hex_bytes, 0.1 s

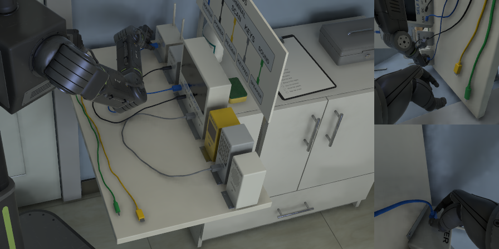R -2 1369 1703, 67 69 27, -36 -2 93, 4, tips 13 27 104, 13 51 105, 5 38 53, -9 36 47, -18 35 43. L -260 1331 1624, -6 71 70, -100 0 -9, 16, tips 13 -19 104, 13 -60 105, 5 -36 62, -8 -34 55, -18 -33 50. Base. Camera 2263, 6 72 70, 100 -9 0

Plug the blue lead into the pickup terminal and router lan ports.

7FB806804800800800FFF800800800800800800800800800800800800800800800800800800800800800CD1800800800800800800800800800800800800800800800800800800
